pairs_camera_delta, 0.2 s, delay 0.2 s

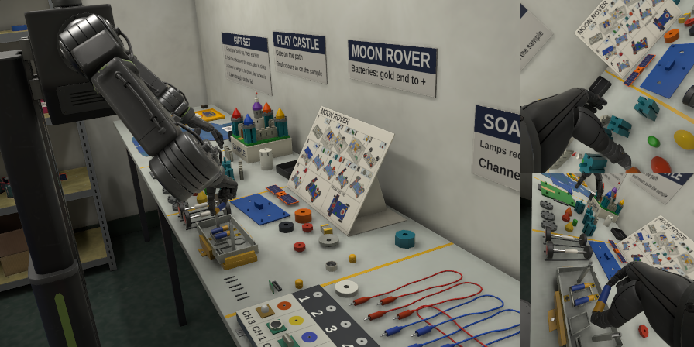R -108 87 1295, -2 91 41, 45 -35 82, 30, tips 12 9 105, 12 67 105, 5 38 53, -9 35 47, -18 35 43. L -183 -88 1688, 9 93 34, -97 15 -16, 81, tips 13 10 103, 18 -89 104, 3 -90 105, -11 -90 102, -24 -88 86. Base. Camera 1451, -9 -93 -35

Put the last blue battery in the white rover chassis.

R: position x=-3 y=-4 z=+22 rotation rx=+2.7 ry=+18.6 rz=+7.9 grip=-16 thumb thumb_x=+1 thumb_y=+13 thumb_z=-1 index index_x=+1 index_y=-13 index_z=-2 middle middle_x=+0 middle_y=+0 middle_z=+0 ring ring_x=+0 ring_y=-1 ring_z=+1 little little_x=+1 little_y=-1 little_z=+1 | L: position x=+0 y=+0 z=+0 | base forward=+0 left=+0 turn_left=+0.0
